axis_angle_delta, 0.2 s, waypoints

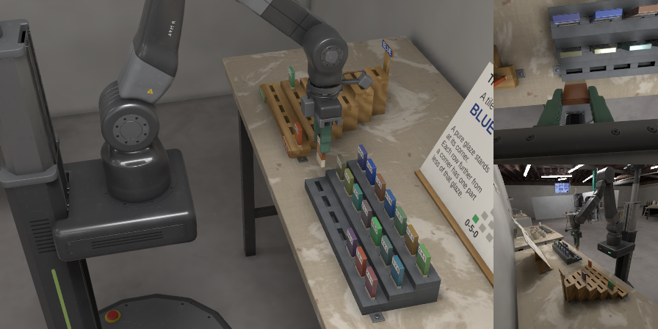R 466 -54 970, 0 -1 -100, 0 -100 1, 35. Base. Camera 89 -1206 1802, 14 79 -59, 98 -20 -3

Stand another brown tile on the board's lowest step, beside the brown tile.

position: 0.0 5.7 0.6; rotation: 0.99 -0.17 0.01 0.4; gripper: 0.0
base: 0.0 0.0 0.0
